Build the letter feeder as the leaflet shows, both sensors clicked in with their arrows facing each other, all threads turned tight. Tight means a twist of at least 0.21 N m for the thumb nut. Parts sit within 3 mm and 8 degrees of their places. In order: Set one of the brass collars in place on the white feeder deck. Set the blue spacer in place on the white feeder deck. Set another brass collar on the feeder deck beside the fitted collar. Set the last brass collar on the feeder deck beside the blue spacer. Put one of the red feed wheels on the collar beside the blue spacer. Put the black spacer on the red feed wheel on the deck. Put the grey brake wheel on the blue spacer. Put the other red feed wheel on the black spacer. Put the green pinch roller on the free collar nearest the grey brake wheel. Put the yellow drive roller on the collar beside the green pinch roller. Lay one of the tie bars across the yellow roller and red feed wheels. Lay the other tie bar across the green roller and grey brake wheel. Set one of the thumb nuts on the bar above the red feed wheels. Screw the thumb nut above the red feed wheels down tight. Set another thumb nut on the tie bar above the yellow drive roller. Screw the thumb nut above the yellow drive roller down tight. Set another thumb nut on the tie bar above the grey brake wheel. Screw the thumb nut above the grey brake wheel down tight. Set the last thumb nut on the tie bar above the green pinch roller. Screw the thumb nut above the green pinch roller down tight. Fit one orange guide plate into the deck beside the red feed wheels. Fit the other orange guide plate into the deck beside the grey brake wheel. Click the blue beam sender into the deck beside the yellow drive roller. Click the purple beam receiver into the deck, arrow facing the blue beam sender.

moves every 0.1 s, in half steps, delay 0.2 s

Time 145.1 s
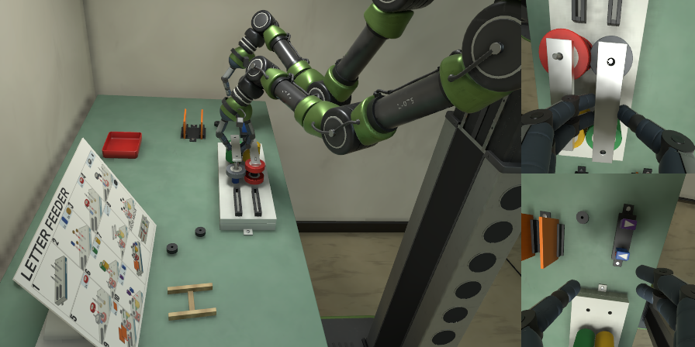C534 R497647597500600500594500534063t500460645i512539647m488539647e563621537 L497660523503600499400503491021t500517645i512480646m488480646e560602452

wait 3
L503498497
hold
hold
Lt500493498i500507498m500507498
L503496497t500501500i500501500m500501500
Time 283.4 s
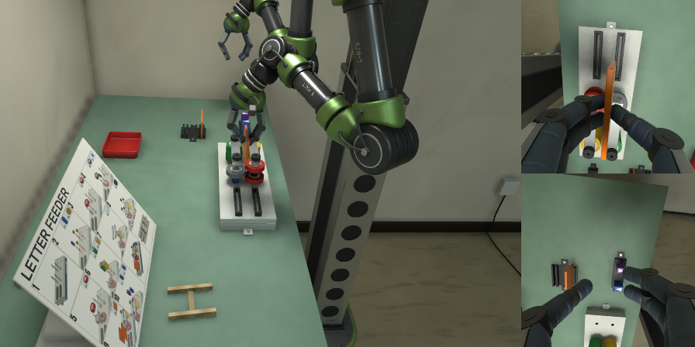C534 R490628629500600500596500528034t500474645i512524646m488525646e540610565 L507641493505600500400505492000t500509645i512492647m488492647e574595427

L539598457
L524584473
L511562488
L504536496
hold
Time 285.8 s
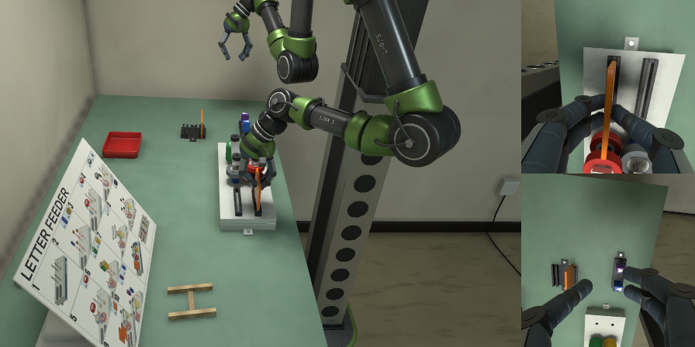C534 R490628629500600500596500528034t500474645i512524646m488525646e540610564 L515664484510599504401510493000t500509645i512492646m488492647e586588424

hold
L500506500
L501510499
L501514499
L501514501
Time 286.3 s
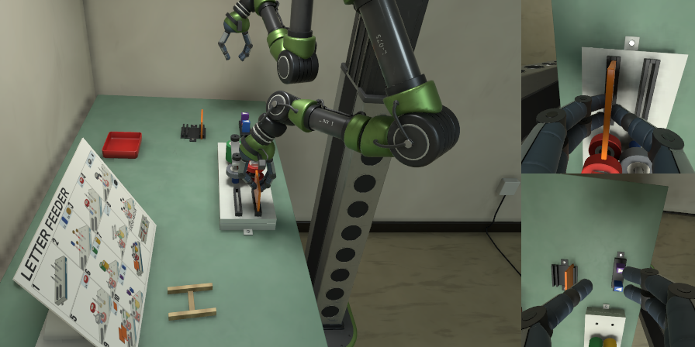C534 R490628629500600500596500528034t500474645i512524646m488525646e540610564 L515666484510599504401510493000t500509645i512492646m488492647e586588424

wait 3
L500500500t500489495i500510495m500511495
L500498500t500496499i500504499m500504499
Lt500501500i500499500m500499500
L500492500t500502500i500498500m500498500
L501470499t500503500i500497500m500497500
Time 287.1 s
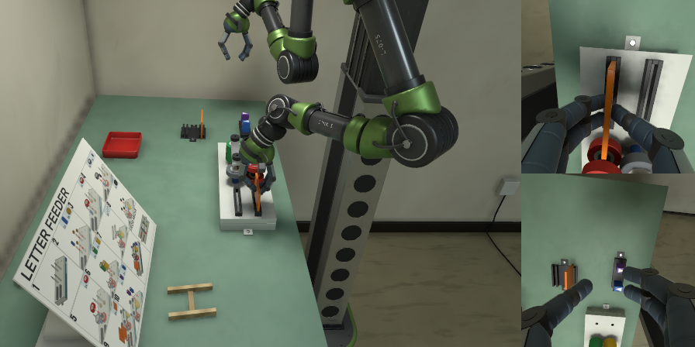C534 R490628629500600500596500528034t500474645i512524646m488525646e540610564 L515668484510599504401510493002t500510646i512491647m488492648e585589424

L500440500499500501500t500504499i500496499m500496499
L500408503499498504500t500510500i500490500m500489500
L496390510m500490499
L486394536499500504500t500506500
L472412564497500503500
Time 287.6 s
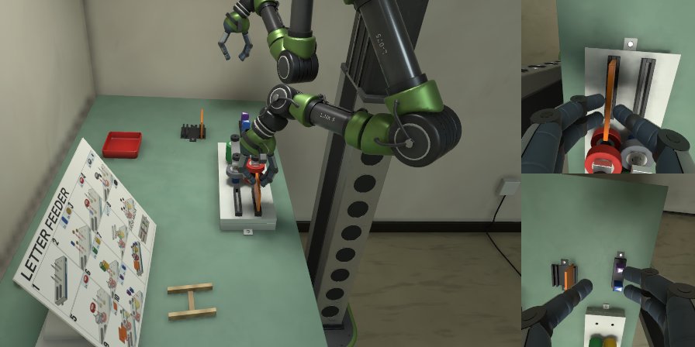C534 R490628629500600500596500528034t500474645i512524646m488525646e540610564 L515656485508600503401508492016t500518645i512484646m488484647e585587421

L459450592496500504500m500499500
L452484608
L450510617499500504500
L449520621499500504500
L449522621499500504500
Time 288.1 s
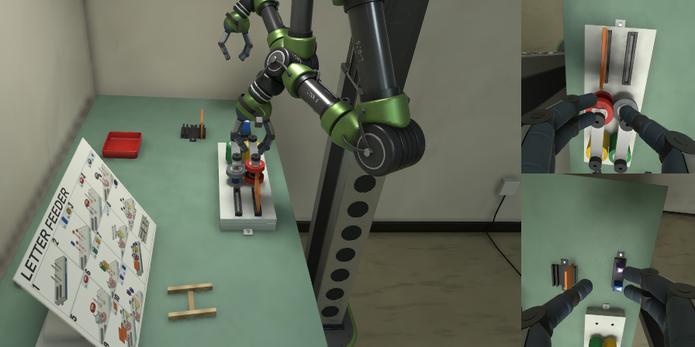C534 R490628629500600500596500528034t500474645i512524646m488525646e540610564 L507644501505600502400505492025t500521645i512479647m488479647e565600431

L449522618499498504500
L449524618499498504500
L449524618499500504500
L449524618499500504500
L449524618
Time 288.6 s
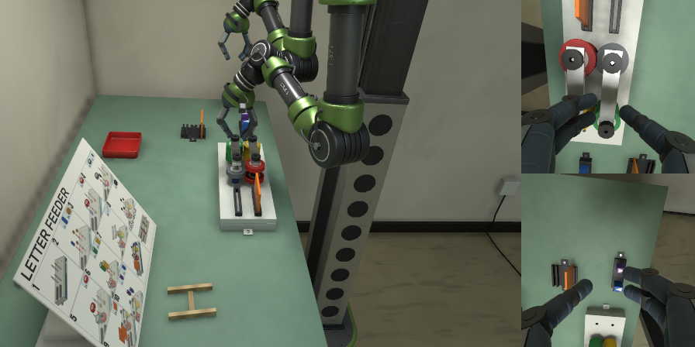C534 R490628630500600500596500528034t500474645i512524646m488525646e540610564 L496649526502600500400502491025t500521645i512479647m488479647e549610455

L447524617
L449522616
L449522616
L449522616
L449522616
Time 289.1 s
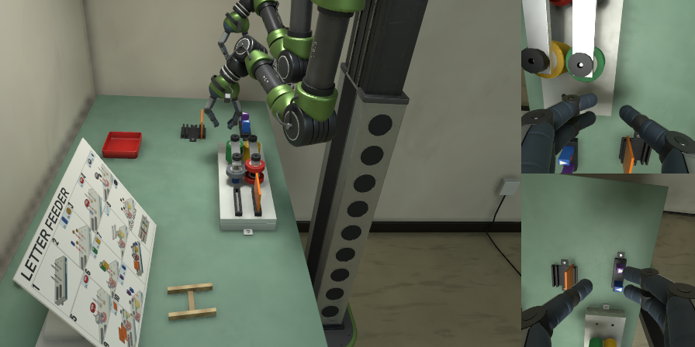C534 R490628630500600500596500528034t500474645i512524646m488525646e540610564 L485654550501600499400501491025t500521645i512479647m488479647e539611475

L450522617
L450522617
L450522617501498501500
L451522613
L454524604
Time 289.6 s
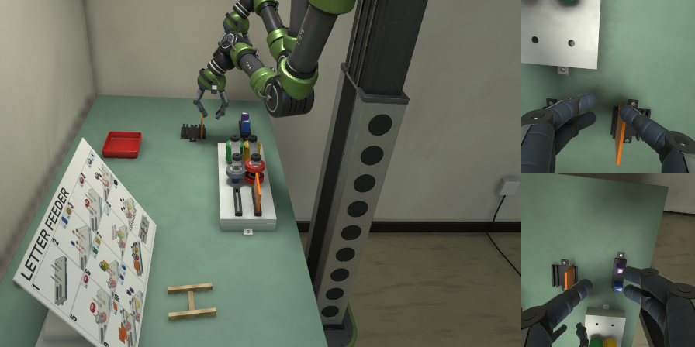C534 R490628630500600500596500528034t500474645i512524646m488525646e540610564 L473660578501600499400501491025t500521645i512479647m488479647e526602504

L467530575
L481532545
L494526519
hold
hold
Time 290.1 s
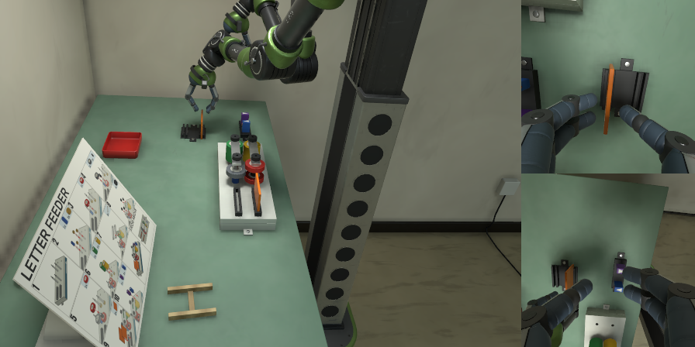C534 R490628630500600500596500528034t500474645i512524646m488525646e540610564 L465666596501600499400500490025t500521645i512479647m488479647e518590522

hold
hold
hold
hold
hold
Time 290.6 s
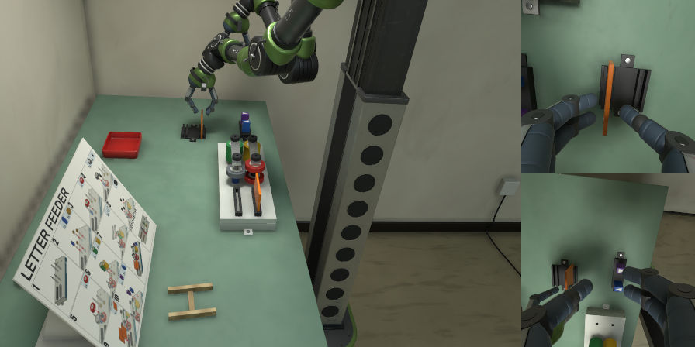C534 R490628630500600500596500528034t500474645i512524646m488525646e540610564 L465667596500600500400500490025t500521645i512479647m488479647e517589522

L503498497
hold
L503498497
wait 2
L503516497t500495500i500505500m500505500
L503534497
L504546498i500506500m500505500
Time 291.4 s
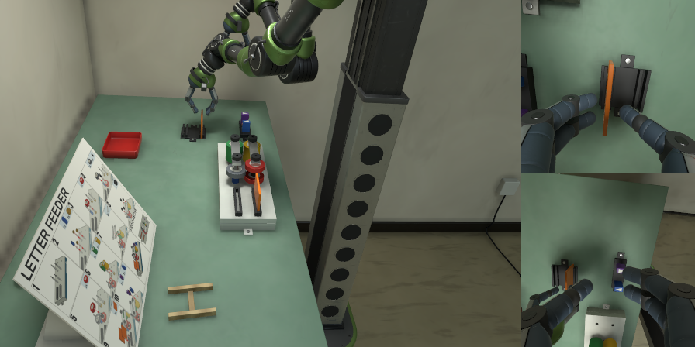C534 R490628630500600500596500528034t500474645i512524646m488525646e540610564 L465668596500600500400500490024t500521645i512480647m488480647e517589522

L503546500t500495500i500506500m500505500
L503532500t500495500i500506500m500505500
L501518499i500506500m500505500
Lt500495500i500506500m500505500
L501502499t500495500i500506500m500505500
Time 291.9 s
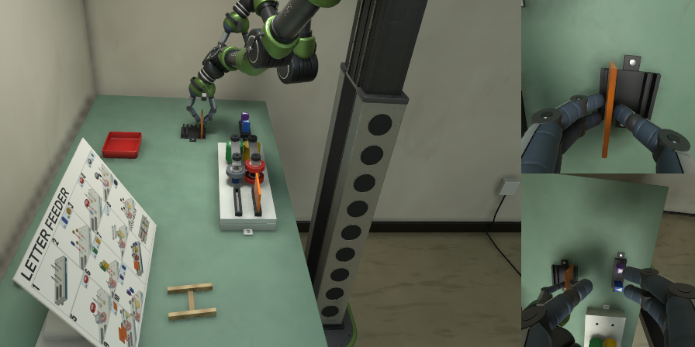C534 R490628630500600500596500528034t500474645i512524646m488525646e540610564 L465676596500600499400500490008t500513645i512489647m488488647e516586526

Lt500498500i500503500m500505500
L501494496t500501500i500501499m500503500
L502472486t500494497i500506497m500504498
L501450469t500487494i500511495m500508496
L504444433t500482491i500513494m500511494
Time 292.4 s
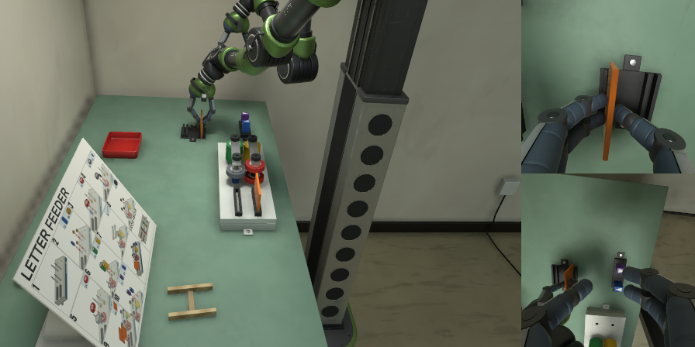C534 R490628630500600500596500528034t500474645i512524646m488525646e540610564 L465676596500600499400500490003t500512646i512492647m488491647e516587525

L508452396i500513494
L510462371t500485493m500512494
L507466362
L508468361500500500500
L509470362
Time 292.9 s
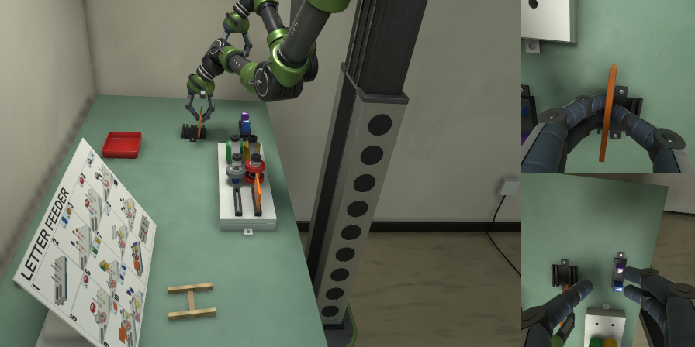C534 R490628630500600500596500528034t500474645i512524646m488525646e540610564 L466666576500600500400500490000t500509644i512492647m488492646e524603501

L514470363
L518470365
L527470367
L532468367
L541468369499500499500
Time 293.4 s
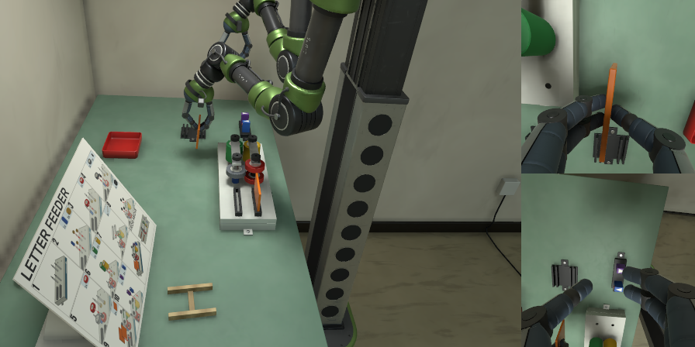C534 R490628630500600500596500528034t500474645i512524646m488525646e540610565 L468659547500600501400500490000t500509644i512492647m488492646e536610478

L547468372498500496500
L554470376500500494500
L561470380500500494500
L567470382500500494500
L571470386500500494500
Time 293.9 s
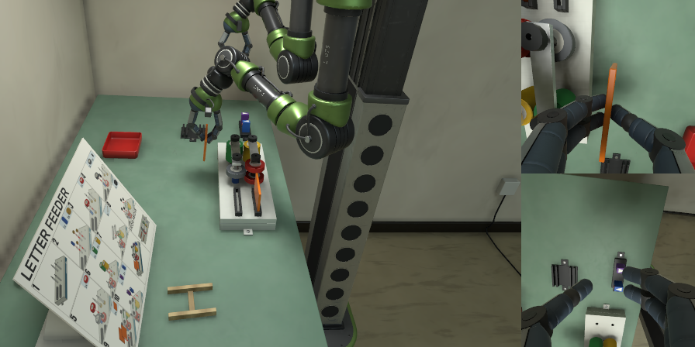C534 R490628630500600500596500528034t500474645i512524646m488525646e540610565 L478653519503600501401503490000t500509644i512492647m488492646e552610458

L576470388500500494500
L577472389500500494500
L577486389498500493500
L573506396
L559544418498500496500
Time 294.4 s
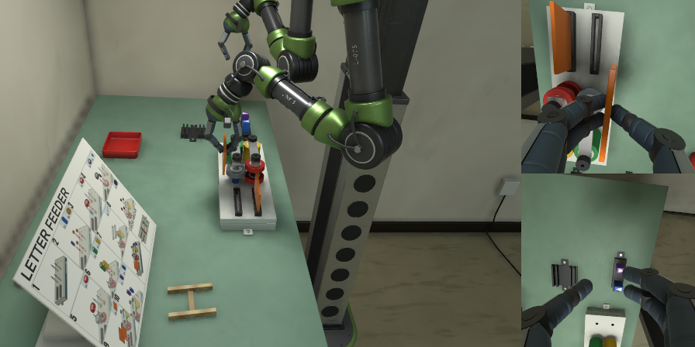C534 R490628629500600500596500528034t500474645i512524646m488525646e540610565 L492647497506600502401506490000t500509644i512492647m488492646e569604445

L540574444
L521580471
L509566487
L503538497
hold
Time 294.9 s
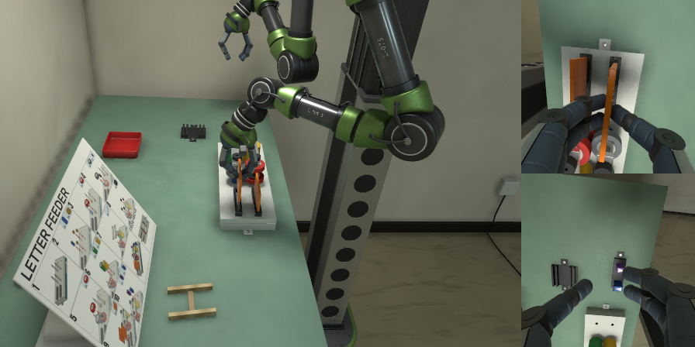C534 R490628629500600500596500528034t500474645i512524646m488525646e540610564 L502660483509600501401509490000t500509644i512492647m488492646e589594441

L500504500
hold
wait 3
L499500501
hold
hold
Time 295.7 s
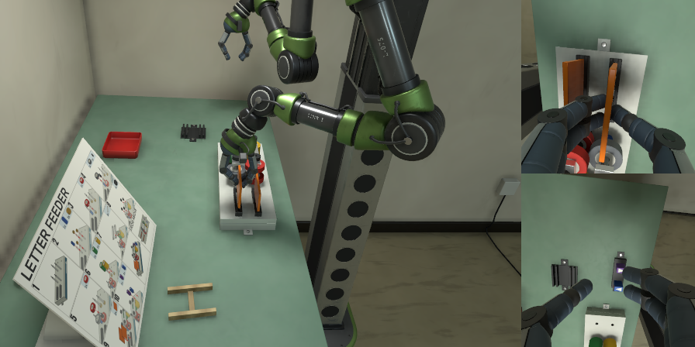C534 R490628629500600500596500528034t500474645i512524646m488525646e540610564 L502662483509600501401509490000t500509644i512492647m488492646e589594441

hold
L500500500499498499500
L499502501497496497500
L499508501
L500516503497498497500
L501520501
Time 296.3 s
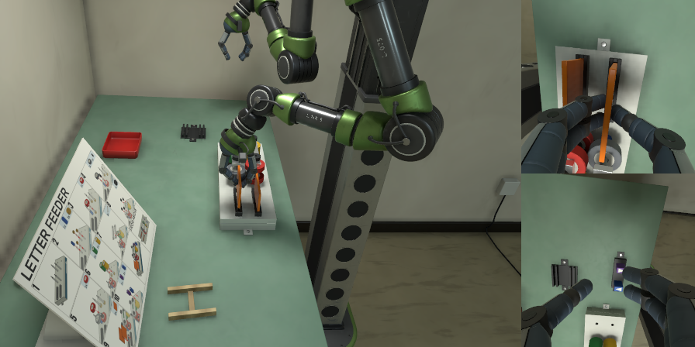C534 R490628629500600500596500528034t500474645i512524646m488525646e540610564 L502662483509600500401509489000t500509644i512492647m488492646e587595441

L500518500
L501512499
Lt500486494i500514494m500513494
hold
L500500500
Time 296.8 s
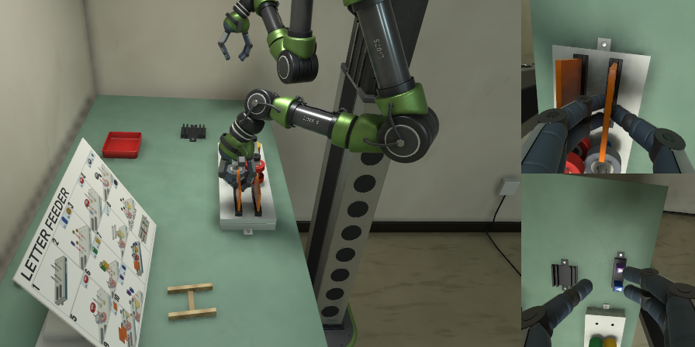C534 R490628629500600500596500528034t500474645i512524646m488525646e540610564 L502666483511599499401510488000t500509644i512492647m488492646e586596441

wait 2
L500504500
L500508500
L500510500
L500510500
L501508501
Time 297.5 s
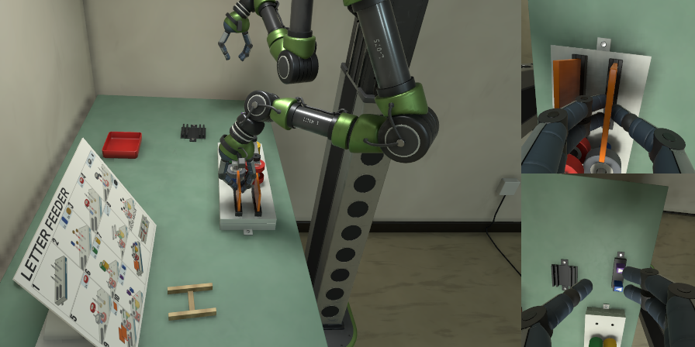C534 R490628629500600500596500528034t500474645i512524646m488525646e540610564 L502667483510599499401510488000t500510645i512492647m488492646e586596441

hold
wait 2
L501500499t500490496i500510496m500510496
L501498499t500496499i500504499m500503499
Lt500501500i500499500m500499500
L500492500t500502500i500498500m500498500
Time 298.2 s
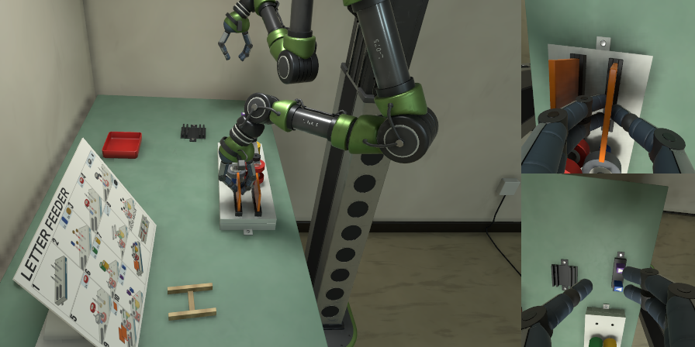C534 R490628629500600500596500528034t500474645i512524646m488525646e540610564 L502668483510599499401510488001t500510645i512492647m488492646e586596441

L500474494500498503500t500503499i500497499m500497499
L501454487500494503500t500504499i500496499m500496499
L503444473500484506500t500506500i500493500m500494500
L505444459500472508500t500504501i500494500
L506448446498464511500
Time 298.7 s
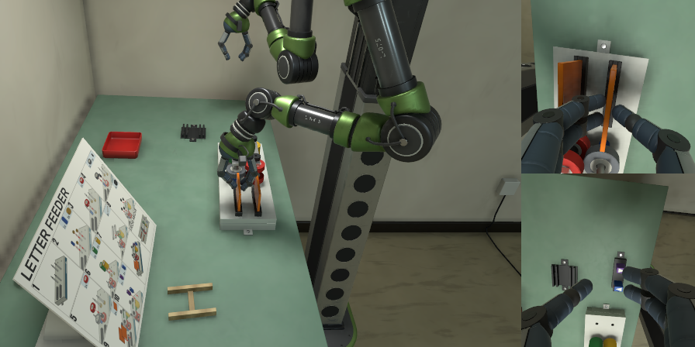C534 R490628629500600500596500528034t500474645i512524646m488525646e540610564 L502662481509600499402509485011t500515644i512487647m488487646e589595441

L506454440499460513500
L504460436499460510500
L506464435499458507500
L504470436499458504500
L504476439497458503500
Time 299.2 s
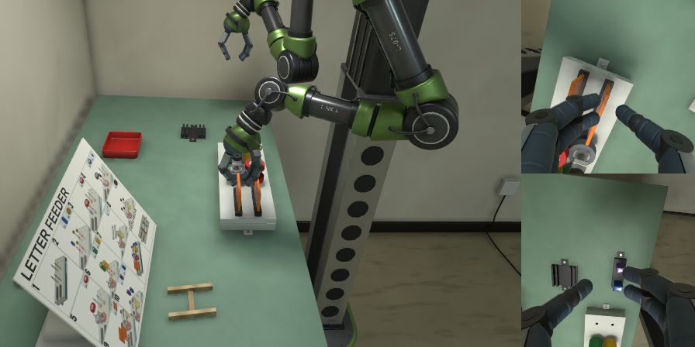C534 R490628629500600500596500528034t500474645i512524646m488525646e540610564 L503652468501600501410501457017t500517645i512483647m488484646e600589450

L503482440499462501500
L503486446499466501500
L502490459500474500500
L500494473499482499500
L499496486
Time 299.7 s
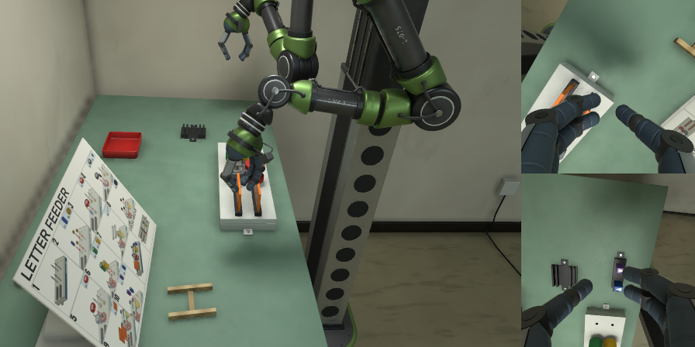C534 R490628630500600500596500528034t500474645i512524646m488525646e540610564 L503648457499600501423500436017t500517645i512483647m488484646e603589465

hold
hold
L501500499
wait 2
B498502500
B494508500
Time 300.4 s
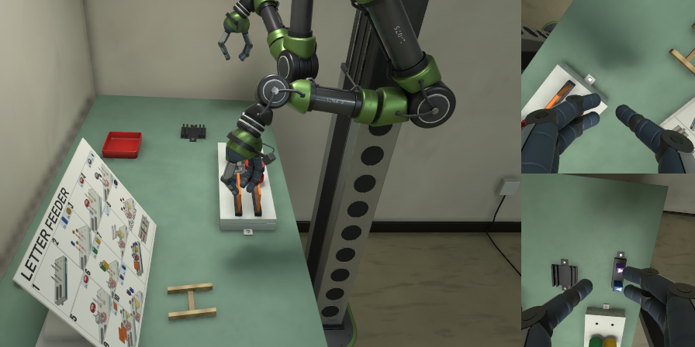C534 R490628630500600500596500528034t500474645i512524646m488525646e540610564 L504647455500600500427500431017t500517645i512483647m488484646e602590470

B487517500
B480527501
B474535501
B470542501
B466547501
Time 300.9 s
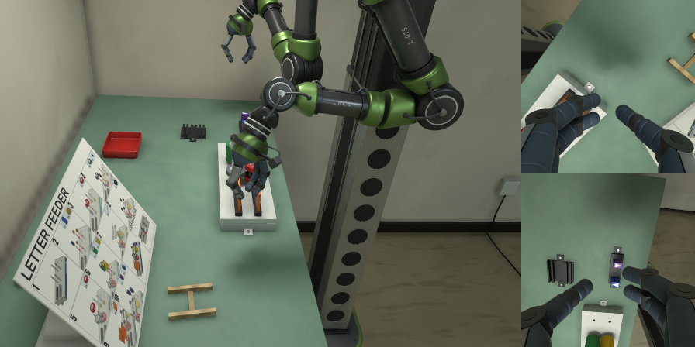C534 R497628622500600500596500529034t500474645i512524646m488525646e549610554 L510647447501600500427500431017t500517645i512483647m488484646e612589461

B463550501
B461551501
B461552501
B462551501
B465547501
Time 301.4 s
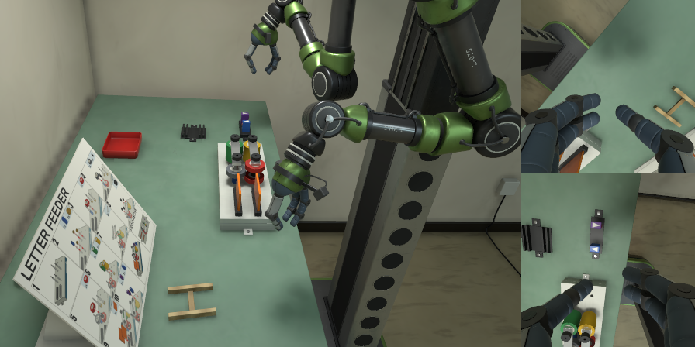C534 R516628599500600500596500529034t500474645i512524646m488525646e567610534 L531647424500600500427500431017t500517645i512483647m488484646e629590440

B468543501
B472537501
B478530501
B485521501
B491512500
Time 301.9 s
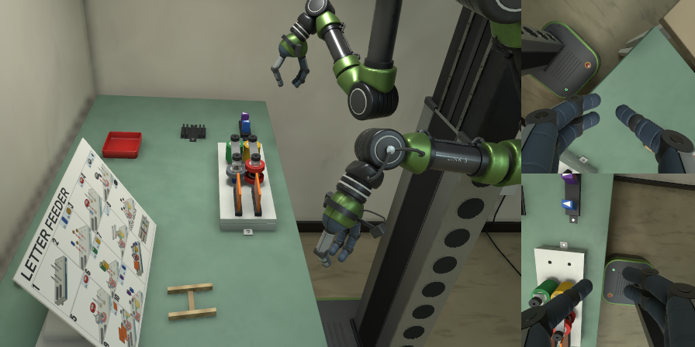C534 R537627575500600500596500529034t500474645i512524646m488525646e587610511 L552647400500600500428500431017t500517645i512483647m488484646e650590417

hold
hold
hold
hold
hold
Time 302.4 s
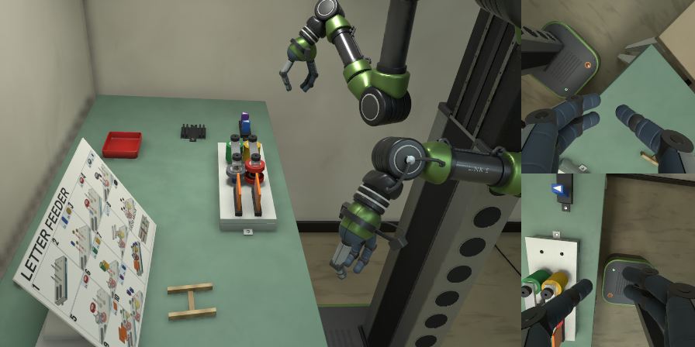C534 R542628570500600500596500529034t500474645i512524646m488525646e592610505 L557647395500600500428500431017t500517645i512483647m488484646e655590411

hold
R482506514500502500500t500494500i500507500m500507500
R458518534500506500500
R430532555500510500500
R417546567500512500500
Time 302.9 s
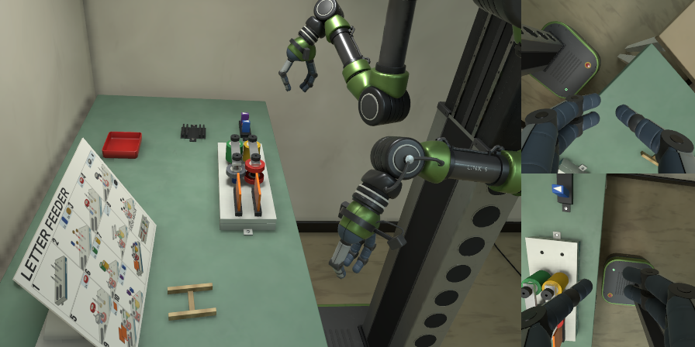C534 R540628571500600500596500529039t500471645i512527646m488527646e591610508 L557647395500600500428500431017t500517645i512483647m488484646e655590411

R412558569500512500500t500499500
R415568566501510501500
R423580560501510501500
R429590557501508501500
R436598552501508501500
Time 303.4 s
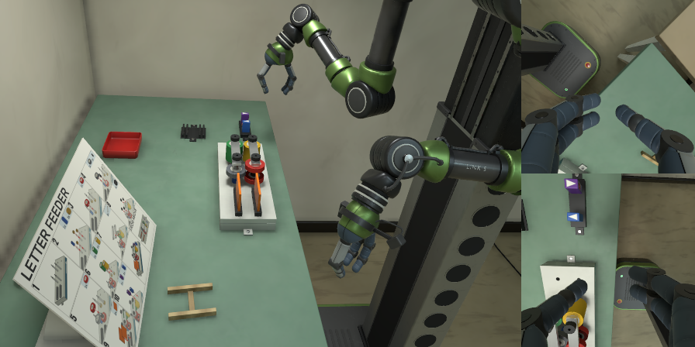C534 R525638583501600499598499522047t500468645i512531646m488532646e585611519 L557647395500600500428500431017t500517645i512483647m488484646e655590411

R441604546503508503500
R447604543503508503500
R452598538501506501500
R462578530501504501500
R475554521501504501500
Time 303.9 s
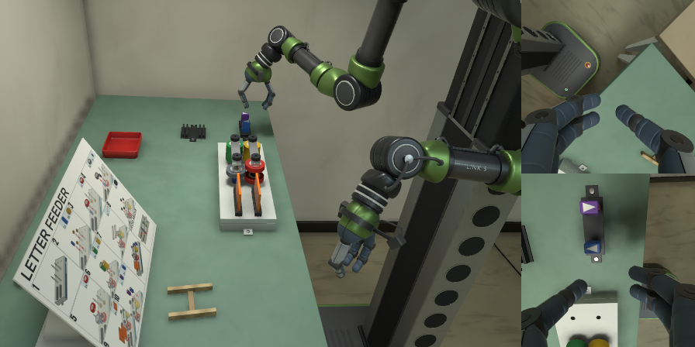C534 R509661596501600500599500515047t500468645i512531646m488532646e577610530 L557647395500600500428500431017t500517645i512483647m488484646e655590411

R488530510
hold
hold
hold
hold
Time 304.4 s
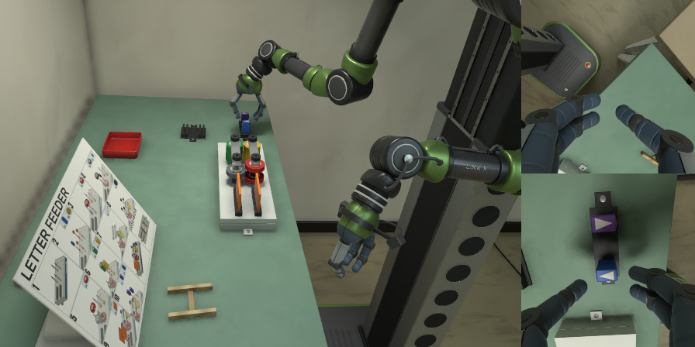C534 R505671599500600500599500513047t500468645i512531646m488532646e574609533 L557647395500600500428500431017t500517645i512483647m488484646e655590411

hold
R500512500501504501500t500505500i500496500m500495500
R499524501501506501500
R500534500500506500500t500505500i500496500
R500534500500504500500t500505500i500496500m500495500
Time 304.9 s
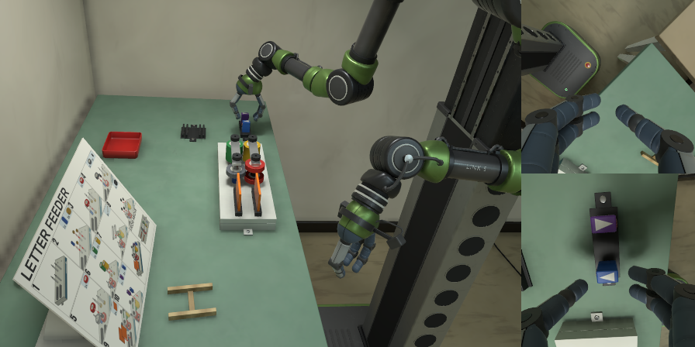C534 R505672599500600500599500512043t500470645i512530646m488530646e575609533 L557647395500600500428500431017t500517645i512483647m488484646e655590411

R500524500t500505500i500496500m500496500
R501514499t500505500i500496500m500496500
Rt500505500i500496500m500496500
R501502499t500505500i500496500m500496500
Rt500499500i500496500m500496500
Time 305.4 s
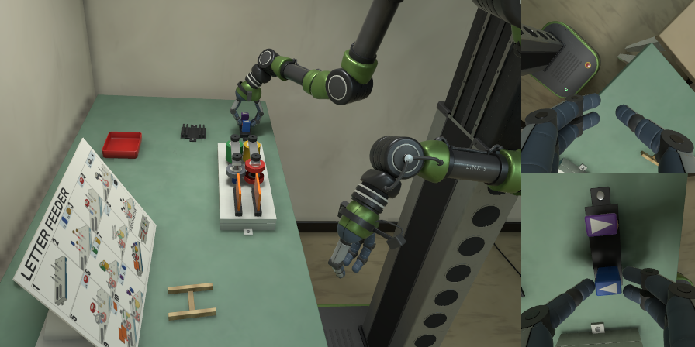C534 R505678600500600500600500509030t500477645i512524646m488523646e574609533 L557647395500600500428500431017t500517645i512483647m488484646e655590411

R501494496t500499500i500496500m500501500
R502472486t500506498i500498499m500497499
R503450467t500517494i500492497m500490497
R507444430t500526489i500485494m500482494
R512452395t500526488i500481493m500479492
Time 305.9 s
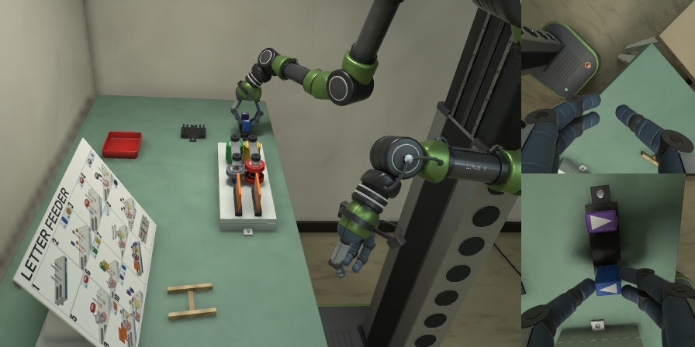C534 R505674598500600500600500509025t500480645i512521646m488521646e576610531 L557647395500600500428500431017t500517645i512483647m488484646e655590411

R515464370t500524489i500480493
R517468363t500522490
R515470362
R514476372m500479492
R511494402
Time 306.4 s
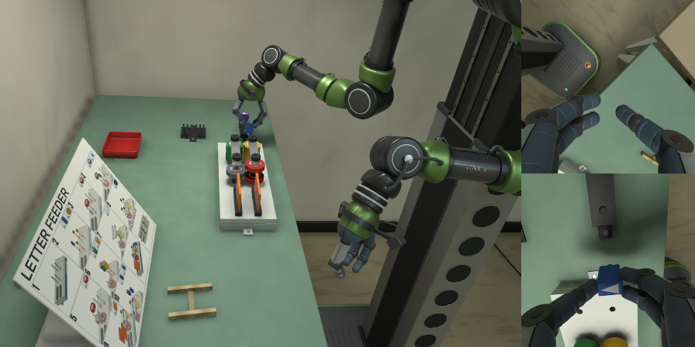C534 R507666572500600501600500509022t500482644i512521646m488521646e589611515 L557647395500600500428500431017t500517645i512483647m488484646e655590411

R507514436
R504518469
hold
hold
hold
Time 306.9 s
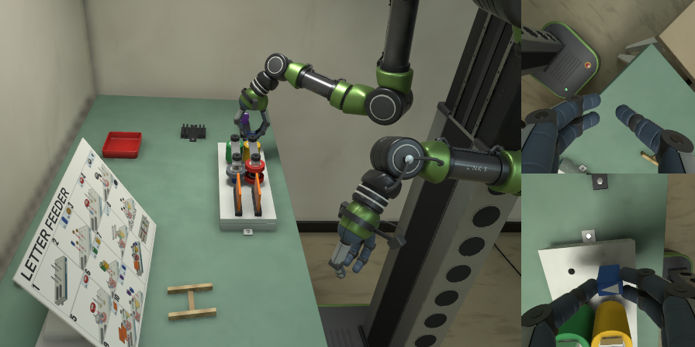C534 R509666558500600500600500509022t500482644i512521646m488521646e597610510 L557647395500600500428500431017t500517645i512483647m488484646e655590411

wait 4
R499500499
hold
hold
hold
R499498501496500502500
R499498501493502502500
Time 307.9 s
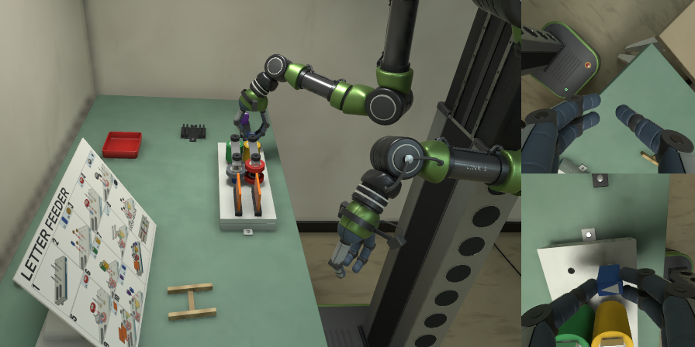C534 R509667558500600500600500509022t500482644i512521646m488521646e597610510 L557647395500600500428500431017t500517645i512483647m488484646e655590411

R497498503490502502500
R499500501489502501500
R499500501489502501500
R499500501489504501500
R499500501
